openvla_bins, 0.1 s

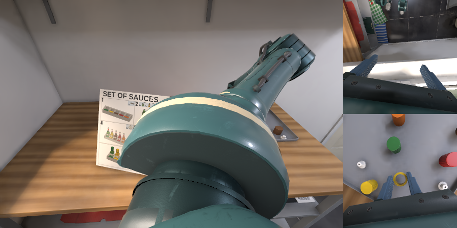R 324 16 810, 25 60 76, 70 43 -57, 35. L -463 213 -48, 0 80 59, -25 58 -78, 110. Base. Head -76 36. Camera 1398, 0 -81 -59

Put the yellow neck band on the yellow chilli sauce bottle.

115 124 122 128 121 123 57 128 128 128 128 128 128 255 128 128 128 128 128
